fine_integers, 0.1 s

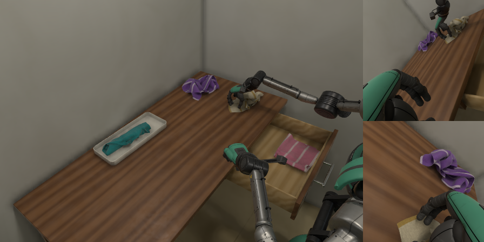R 709 -360 816, 0 0 -100, 99 -13 0, 34, tips 15 23 125, 24 71 126, 6 71 126, -10 41 66, -21 39 60. L 460 110 927, 23 -20 -95, -69 66 -31, 26, tips 15 -26 125, 24 -67 125, 6 -67 125, -10 -40 66, -21 -39 60. Base. Camera 166 796 1708, 49 -61 -62, -80 -60 -4
70893,-36050,81588,23615,20649,15,3367,1505,2255,12461,2419,7098,12591,643,7145,12579,-976,4063,6585,-2104,3873,5975,46017,10971,92666,-11747,27330,-4247,2586,1508,-2635,12451,2383,-6713,12525,634,-6729,12528,-982,-3992,6612,-2149,-3941,5970,0,0,0

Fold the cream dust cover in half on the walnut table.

71078,-36089,81113,23577,20700,11,3372,1520,2249,12458,2416,7103,12589,640,7150,12575,-980,4087,6545,-2079,3867,5979,46007,10967,92665,-11748,27331,-4247,2577,1476,-2579,12429,2377,-6697,12521,641,-6775,12541,-985,-3984,6611,-2133,-3943,5977,-1,1,0
